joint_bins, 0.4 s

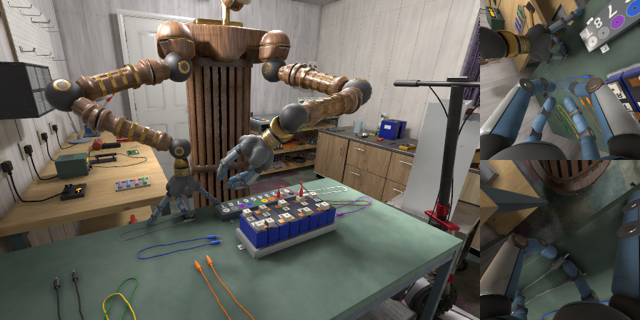R joints 69 81 -136 134 48 -67 63, 374 -288 0, 0 0 -100, 96 26 0, 23, tips 0 -22 162, 144 0 159, 0 21 163, -143 0 160. L joints 25 79 -98 96 116 -57 -17, 559 -159 222, -35 -60 -72, -34 80 -50, 30, tips 0 25 179, 25 0 179, 0 -25 179, -25 0 179. Torso joints 440. Base. Camera 1236 -364 529, -89 32 -33, 34 94 1

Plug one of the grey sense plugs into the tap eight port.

127 128 129 127 129 128 127 33 128 128 128 128 128 128 128 129 129 128 128 128 128 126 128 126 130 129 129 39 128 128 128 128 128 128 128 128 128 128 128 128 128 128 128 128
